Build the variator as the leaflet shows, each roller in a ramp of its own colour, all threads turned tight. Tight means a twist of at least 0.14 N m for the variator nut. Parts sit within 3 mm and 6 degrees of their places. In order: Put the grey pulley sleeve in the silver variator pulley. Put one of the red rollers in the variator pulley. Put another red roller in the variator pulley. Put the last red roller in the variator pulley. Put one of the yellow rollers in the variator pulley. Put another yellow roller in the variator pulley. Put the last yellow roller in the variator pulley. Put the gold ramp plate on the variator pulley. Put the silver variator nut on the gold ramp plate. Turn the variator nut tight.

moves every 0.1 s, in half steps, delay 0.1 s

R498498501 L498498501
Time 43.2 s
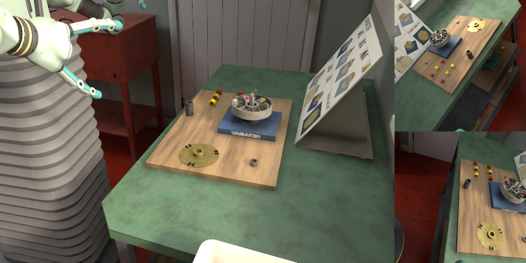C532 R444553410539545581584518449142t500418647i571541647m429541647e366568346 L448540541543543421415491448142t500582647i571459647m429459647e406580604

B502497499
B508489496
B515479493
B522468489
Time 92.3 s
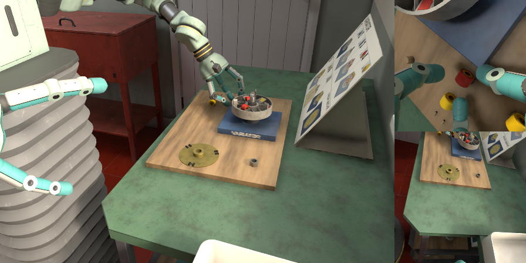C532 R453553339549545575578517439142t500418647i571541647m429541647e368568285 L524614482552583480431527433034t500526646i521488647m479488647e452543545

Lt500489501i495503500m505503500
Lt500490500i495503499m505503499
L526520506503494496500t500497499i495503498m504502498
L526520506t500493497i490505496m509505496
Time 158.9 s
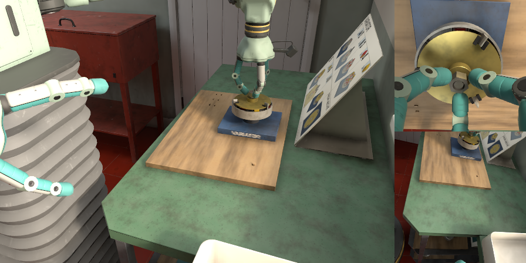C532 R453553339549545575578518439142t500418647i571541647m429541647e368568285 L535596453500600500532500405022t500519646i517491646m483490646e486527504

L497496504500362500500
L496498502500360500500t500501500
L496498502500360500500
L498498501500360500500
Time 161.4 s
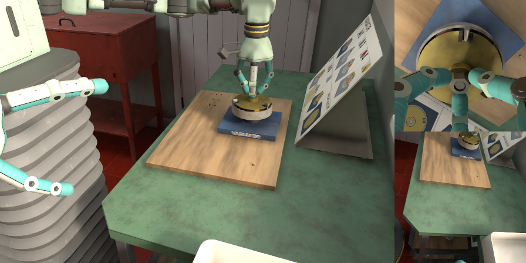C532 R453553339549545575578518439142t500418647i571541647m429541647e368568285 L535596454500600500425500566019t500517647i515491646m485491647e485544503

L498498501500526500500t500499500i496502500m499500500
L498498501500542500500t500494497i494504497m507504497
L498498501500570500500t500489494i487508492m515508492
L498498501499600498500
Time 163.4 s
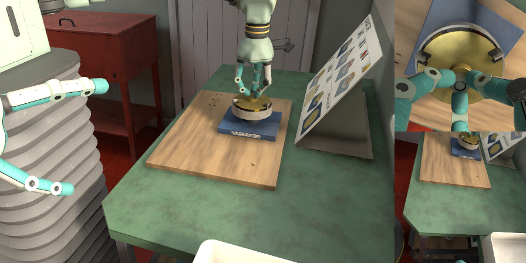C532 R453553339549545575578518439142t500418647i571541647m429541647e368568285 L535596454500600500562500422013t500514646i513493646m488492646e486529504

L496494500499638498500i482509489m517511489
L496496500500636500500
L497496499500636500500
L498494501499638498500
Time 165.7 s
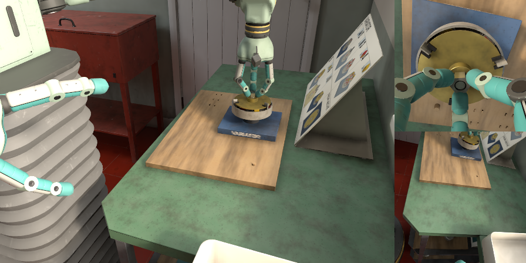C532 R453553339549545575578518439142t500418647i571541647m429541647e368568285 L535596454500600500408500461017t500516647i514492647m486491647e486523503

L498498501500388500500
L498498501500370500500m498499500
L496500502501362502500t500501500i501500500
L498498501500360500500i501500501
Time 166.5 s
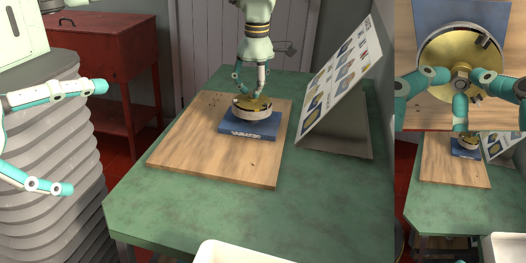C532 R453553339549545575578518439142t500418647i571541647m429541647e368568285 L535595454500600500532500405024t500520646i518490647m483490646e486527504

L498496501500360500500
L496498502500360500500
L496498502500362500500
Re504498500 L496498502498362501500e502528495
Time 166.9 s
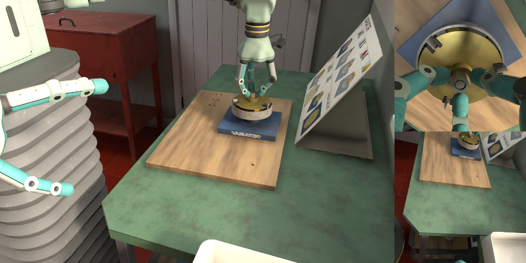C532 R453553339549545575578518439142t500418647i571541647m429541647e368568285 L535596454500600500593500463024t500520646i518490647m483490646e486530504

L498498501498360501500
L498498501500360500500
L498498501501360502500
L498498501501362502500
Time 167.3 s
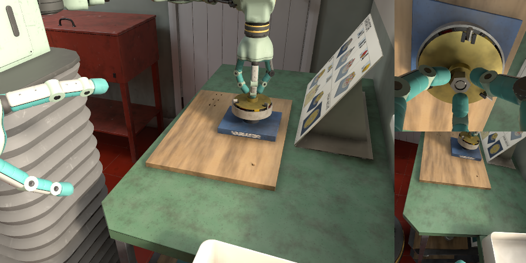C532 R453553339549545575578518439142t500418647i571541647m429541647e368568285 L535596454500600500588500547024t500520646i518490647m483490646e486535505

L498498501500362500500
L498496501500362500500
L496498500500360500500
L498498501498360501500
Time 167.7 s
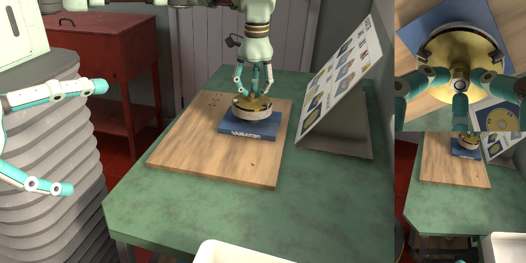C532 R453553339549545575578518439142t500418647i571541647m429541647e368568285 L535596454500600500521500598024t500520646i518490647m483490646e486538505

L498498501498364501500
L498496501500384500500
L498498501501410502500
L497498499500446500500
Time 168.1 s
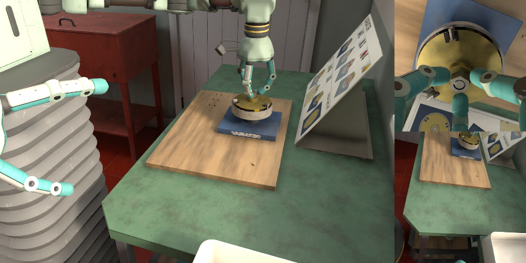C532 R453553339549545575578518439142t500418647i571541647m429541647e368568285 L535596454500600500442500581024t500520646i518490647m483490646e485542504

L498498501
hold
hold
hold
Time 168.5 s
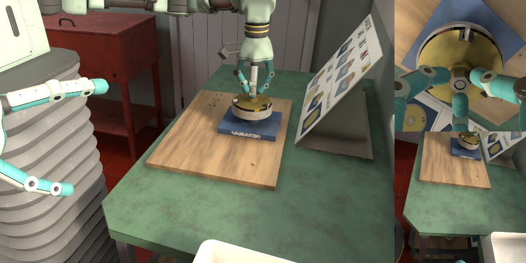C532 R453553339549545575578518439142t500418647i571541647m429541647e368568285 L535596454501600500424500565024t500520646i518490647m483490646e485544504

hold
hold
hold
L496500502
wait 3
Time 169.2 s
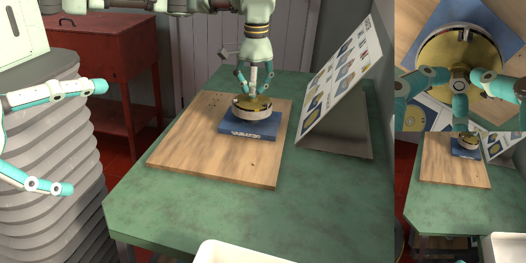C532 R453553339549545575578518439142t500418647i571541647m429541647e368568285 L535596454501600500424500566024t500520646i518490647m483490646e485544504

L498498501500502500500t500497500i496502500m503502500
L498498501500506500500t500496500i495502500m504502500
L497498499500512500500t500496500i495502500
L497498499500518500500t500496500i499500500m504502500
L498498501500534500500t500496500m500499500
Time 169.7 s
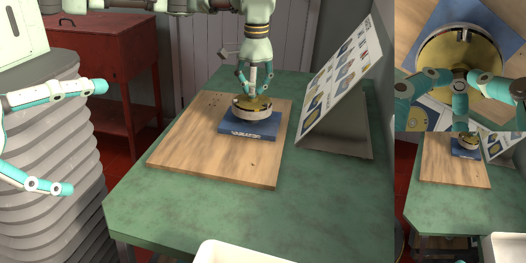C532 R453553339549545575578518439142t500418647i571541647m429541647e368568285 L535596454500600500428500569018t500516646i515491647m485492647e485544504

L498496501500554500500t500498499i495503498m504502498
L498496501500586500500t500493496i488508493m512506493
L498498501500612500500t500488493i482511489m518510489
L498496501499630498500t500491495i486509492m515507492
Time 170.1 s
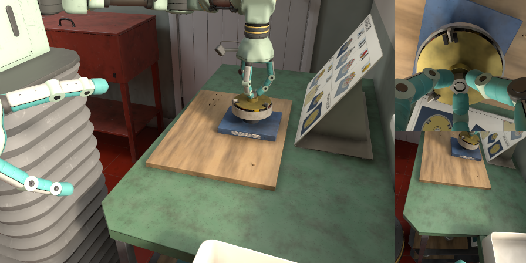C532 R453553339549545575578518439142t500418647i571541647m429541647e368568285 L535596454500600500452500587016t500515646i513492647m485492647e485542504

L498496501499636498500t500490495i485509492m515508492
L498496501499638498500t500488494i483510490m517509490
L498496501499638498500t500487493i481510489m519510489
L498494501499638498500
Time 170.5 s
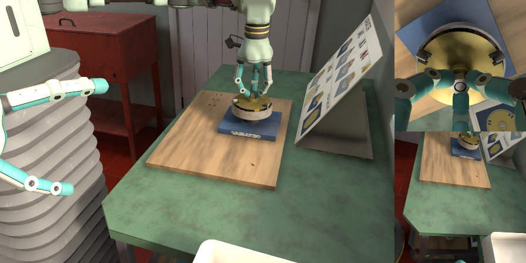C532 R453553339549545575578518439142t500418647i571541647m429541647e368568285 L535596454500600500542500591014t500515646i513493646m486493646e486538505

L498496501499638498500
L498496501502636499500
L496494502501636497500
L496494500499638498500
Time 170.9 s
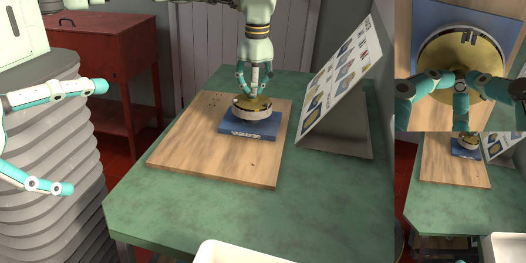C532 R453553339549545575578518439142t500418647i571541647m429541647e368568285 L535596454500600500596500528014t500515646i513492646m487493646e486534505

L496494502499638498500
L498496501500638500500
L497494499500638500500
L496494500499638498500
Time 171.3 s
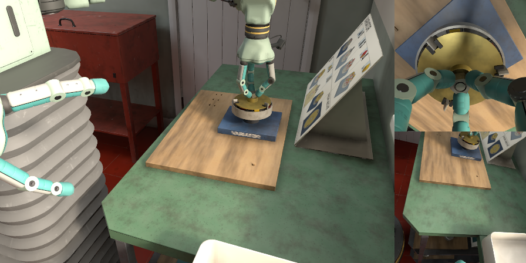C532 R453553339549545575578518439142t500418647i571541647m429541647e368568285 L535596454499600500584501446014t500515646i513493646m486493646e486531504

L496494502499638498500
L496494502499636498500
L496494502499636498500
L496494502499638498500
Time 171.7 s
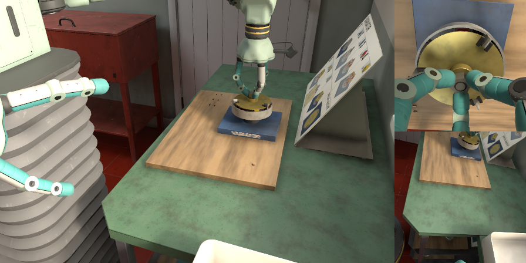C532 R453553339549545575578518439142t500418647i571541647m429541647e368568285 L535596454500600500514500401014t500515646i513493646m487493646e486527504

L496494502500638500500
L498494501502638499500
L498494501500634500500
L496494502499616498500
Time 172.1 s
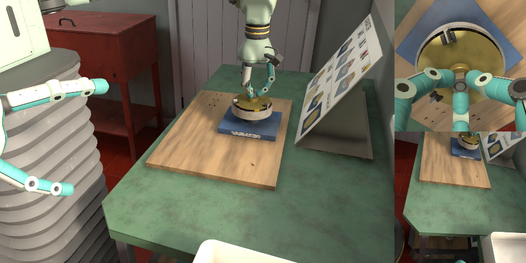C532 R453553339549545575578518439142t500418647i571541647m429541647e368568285 L535596454500600501434500425014t500515646i513493646m487493646e486525503

L496494502499590498500
L496494502499554498500
Lt500491496i487507493m513506493
Lt500489495i485508492m515507492
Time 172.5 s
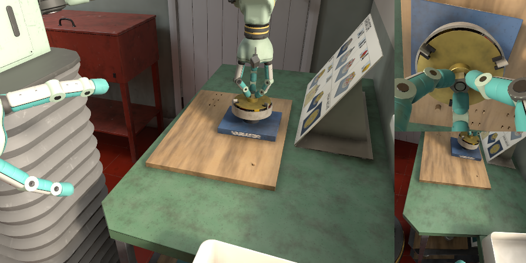C532 R453553339549545575578518439142t500418647i571541647m429541647e368568285 L535596454500600500406500467014t500515646i513493646m487493646e486523504

Lt500491496i487507493m513506493
hold
Lt500493497i490505495m510505495
L498496501500496500500t500497499i496502499m503502499
L498496501500490500500t500501500i501500500m499500500
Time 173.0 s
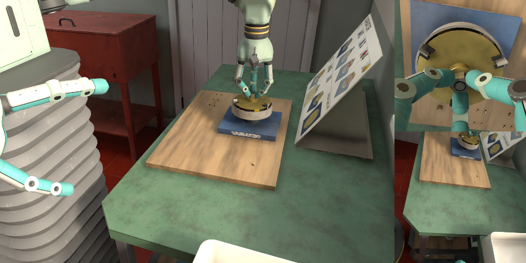C532 R453553339549545575578518439142t500418647i571541647m429541647e368568285 L535596454500600500405500467014t500515646i514493647m487493646e486523504

L498496501500472500500t500502500i502499500m498499500
L498496501501450502500t500503499i502498499m497498499
L496498502501416502500i502498499
L496500502501388502500i502498500m498499500
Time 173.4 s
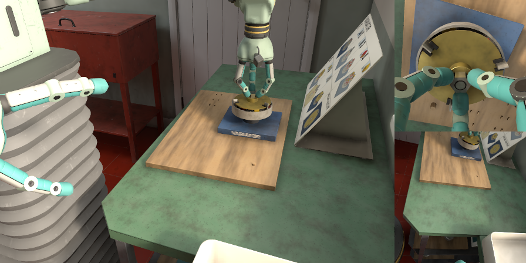C532 R453553339549545575578518439142t500418647i571541647m429541647e368568285 L535596454500600500412500453019t500518646i516492647m485492646e486523503

L496500502500368500500t500501500
L498498501500362500500t500501501m499499501
L498496501500360500500
L498498501500362500500
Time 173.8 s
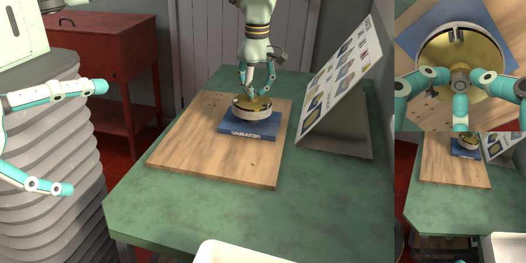C532 R453553339549545575578518439142t500418647i571541647m429541647e368568285 L535596454500600500468500405023t500520646i517490647m483491646e486525504

L496498502500362500500
L496498502500362500500
L496498502500360500500
L498496501500360500500
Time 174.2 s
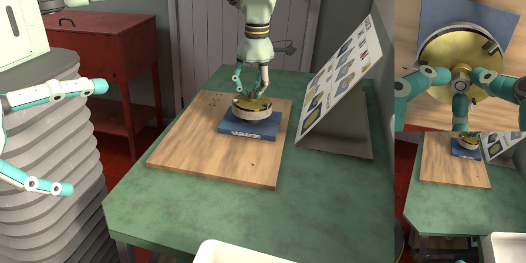C532 R453553339549545575578518439142t500418647i571541647m429541647e368568285 L535596454500600500551500414024t500520647i517490647m483490647e486528504

Re504498500 L498498501500360500500e502526495
L498498501498360501500
L496498502499360503500
L496496502499362503500
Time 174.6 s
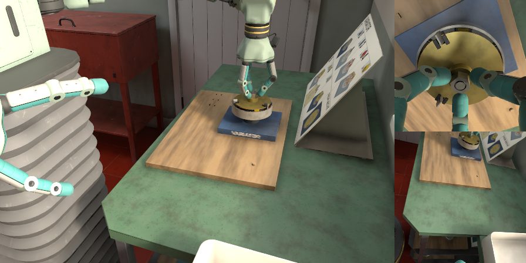C532 R453553339549545575578518439142t500418647i571541647m429541647e368567285 L535596454500600500599500484024t500520647i517490647m483490647e486532505

L498496501501362502500
L498498501500362500500
L497498499500360500500
L498498501500360500500
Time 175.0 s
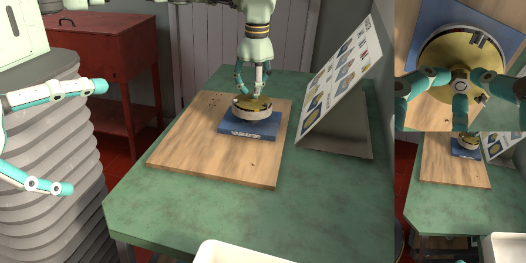C532 R453553339549545575578518439142t500418647i571541647m429541647e368567285 L535596454500600500576500565024t500520647i517490647m483490647e486536505

L498498501501360502500
L498498501501362502500
L498498501500362500500
L496498502500364500500
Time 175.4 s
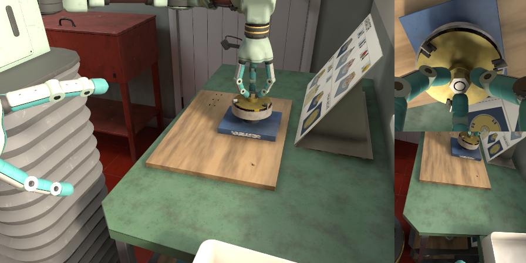C532 R453553339549545575578518439142t500418647i571541647m429541647e368567285 L535596454500600500499500600024t500520647i517490647m483490647e486539504

L496498502500384500500
L498498501500410500500
L498498501500446500500
hold
